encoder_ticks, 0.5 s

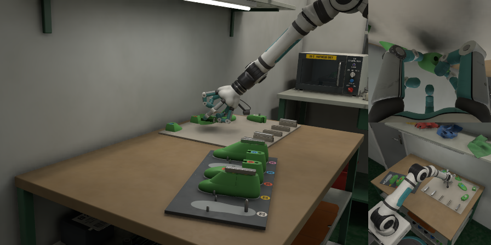R joints 5 58 79 82 19 -150, 846 11 63, 64 27 -72, 17 87 47, 48, tips 0 -34 142, 26 -8 108, 21 29 148, -16 22 108, -26 -9 109. Torso joints 743. Base. Camera 135 1314 385, 52 -82 -23, -84 -54 3
2107,2708,2943,2982,2264,342,48,0,-34,142,26,-8,108,21,29,148,-16,22,108,-26,-9,109,743,0,0,2048

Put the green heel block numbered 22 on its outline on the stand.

2107,2689,2943,2763,2283,714,45,0,-32,141,25,-8,109,19,26,147,-16,22,108,-25,-9,109,743,0,0,2048
